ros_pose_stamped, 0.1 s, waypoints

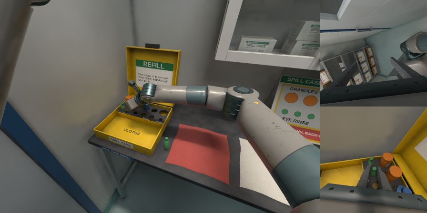R 754 162 61, 51 54 -67, 72 -69 0, 28. L 48 291 666, -63 24 -73, 63 -39 -67, 128. Base. Head -2 36. Camera 143 -3 513, 81 -3 -59, -4 -100 0
right_pose: {position: {x: 0.7541, y: 0.1620, z: 0.0610}, orientation: {x: -0.840, y: -0.359, z: -0.375, w: 0.159}}
right_gripper: {position: 0.0280}
left_pose: {position: {x: 0.0483, y: 0.2914, z: 0.6660}, orientation: {x: -0.802, y: -0.473, z: 0.227, w: 0.285}}
left_gripper: {position: 0.1280}
base: {forward: 0.0000, left: 0.0000, turn_left: 0.000}
head: {pan: -0.036, tilt: 0.629}

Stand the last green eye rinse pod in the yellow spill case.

right_pose: {position: {x: 0.7537, y: 0.1617, z: 0.0630}, orientation: {x: -0.839, y: -0.358, z: -0.378, w: 0.159}}
left_pose: {position: {x: 0.0484, y: 0.2910, z: 0.6660}, orientation: {x: -0.805, y: -0.469, z: 0.227, w: 0.285}}
base: {forward: 0.0002, left: -0.0002, turn_left: 0.001}
